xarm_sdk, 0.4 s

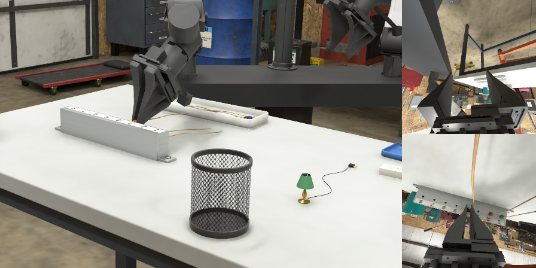R 643 -449 35, 49 -61 -63, 67 72 -17, 8. L 270 68 109, 4 -62 -78, 97 21 -13, 75. Camera 1857 -494 389, -95 13 -30, 13 99 3
right.set_servo_cartesian([642.5, -449.0, 35.0, -164.7, 49.3, 148.6])
right.set_gripper_position(87)
left.set_servo_cartesian([269.6, 67.7, 109.4, -170.9, 37.7, 108.0])
left.set_gripper_position(850)

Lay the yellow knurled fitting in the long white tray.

right.set_servo_cartesian([641.8, -450.9, 63.3, -169.4, 47.0, 154.9])
right.set_gripper_position(34)
left.set_servo_cartesian([269.5, 67.7, 109.5, -170.9, 37.7, 108.0])
